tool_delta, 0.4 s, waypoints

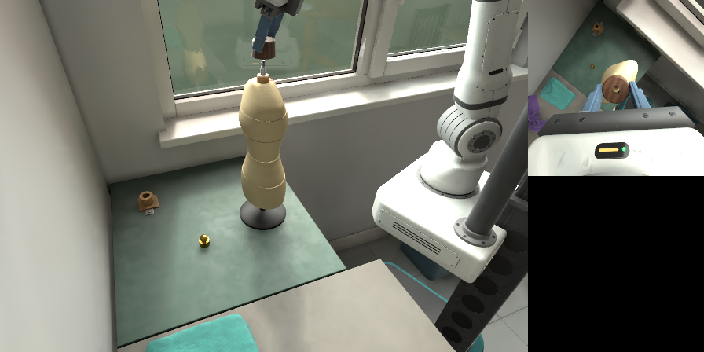R 1 216 743, -31 94 14, 41 0 91, 48. Base. Camera 721, 0 61 79, 100 0 0

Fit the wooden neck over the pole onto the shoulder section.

R498500505499500500490 B500500500
